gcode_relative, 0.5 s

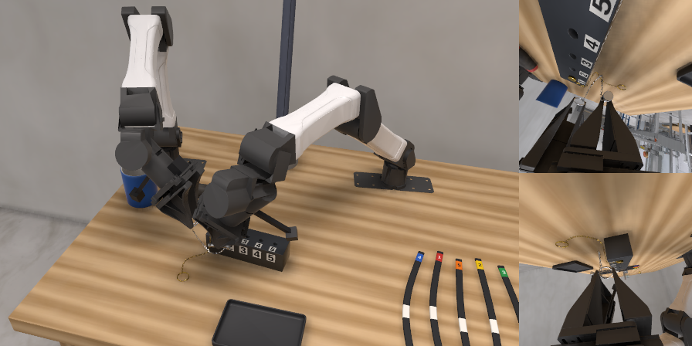R 372 -152 79, 20 72 -66, -97 25 -1, 23. L 425 -82 74, -17 -63 -75, 98 -3 -19, 6. Camera 1084 75 700, -82 -10 -56, -13 99 1

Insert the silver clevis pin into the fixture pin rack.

T1 G91 G1 X11.1 Y4.3 Z5.7 A0.1 B-0.1 C0.0 S19.4
T2 G91 G1 X-16.8 Y12.8 Z30.3 A7.7 B12.3 C16.1 S0.0
